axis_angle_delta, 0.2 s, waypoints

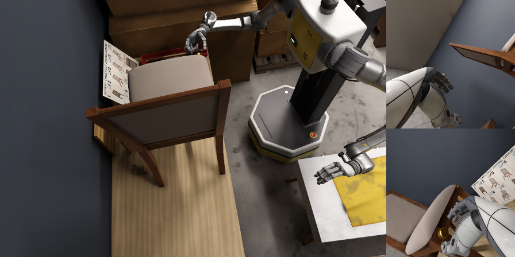R 558 -264 399, 16 99 0, 99 -16 -3, 56, tips 13 15 134, 25 87 135, 7 87 136, -11 44 71. L 314 578 345, 96 12 -27, -28 12 -95, 59, tips 12 -13 134, 25 -89 135, 6 -89 135, -11 -89 131. Base. Camera 825 748 1598, -6 -44 -90, -93 34 -10

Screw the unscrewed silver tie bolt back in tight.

right position: 0.2 1.3 -0.1; rotation: 0.53 0.78 0.32 0.3; gripper: 4.4; thumb: 0.1 0.7 0.1; index: 0.0 -0.7 0.0; middle: 0.0 -0.8 0.0; ring: 0.0 0.0 -0.1
left position: 0.1 -0.1 0.0; gripper: 6.0; thumb: 0.0 0.0 0.0; index: 0.0 0.0 0.0; middle: 0.0 0.0 0.0; ring: 0.0 0.0 -0.1
base: -0.1 0.0 0.0
